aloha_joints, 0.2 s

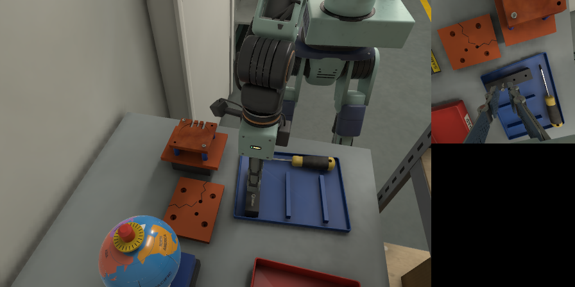R joints 33 49 13 86 -12 46 81, 551 -223 83, 1 2 -100, -99 10 -1, 22. Torso joints 397. Base. Camera 902 -241 589, -65 -12 -75, -14 99 -3
[0.568, 0.859, 0.229, 1.504, -0.213, 0.798, 1.406, 0.16, 0.397, 0.000, 0.000, 0.000]

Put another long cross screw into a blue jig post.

[0.569, 0.859, 0.229, 1.504, -0.213, 0.799, 1.406, 0.00, 0.396, 0.000, 0.000, 0.000]
